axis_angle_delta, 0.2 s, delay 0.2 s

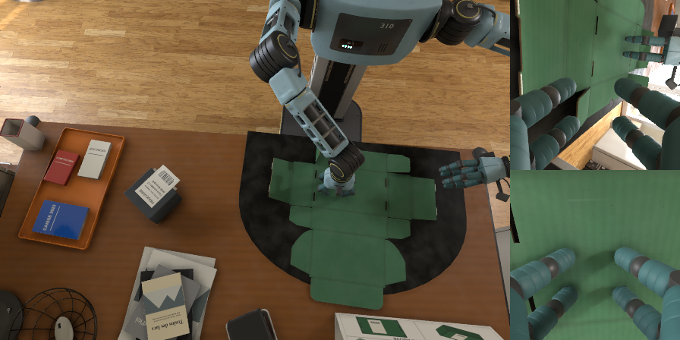R 520 -27 23, 0 9 -100, 1 100 9, 30, tips 18 -23 131, 19 23 131, -19 23 131, -19 -23 131. L 470 278 95, 15 -84 -52, 9 -51 86, 29, tips 19 23 131, 19 -23 131, -19 -21 131, -19 23 131. Base. Camera 836 -218 980, -34 -6 -94, -14 99 -2

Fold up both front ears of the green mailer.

right position: 0.0 0.1 -0.5; rotation: 1.00 -0.01 -0.05 0.7; gripper: 3.0; thumb: 0.1 0.1 0.1; index: 0.0 0.0 0.0; middle: 0.0 0.0 0.0; ring: 0.0 0.1 0.0
left position: -7.3 -3.7 -3.3; rotation: 0.84 0.16 -0.52 4.7; gripper: 3.0; thumb: 0.0 0.0 0.0; index: 0.0 -0.1 0.0; middle: 0.0 -0.1 0.0; ring: 0.0 0.0 0.0
base: 0.0 0.0 0.0
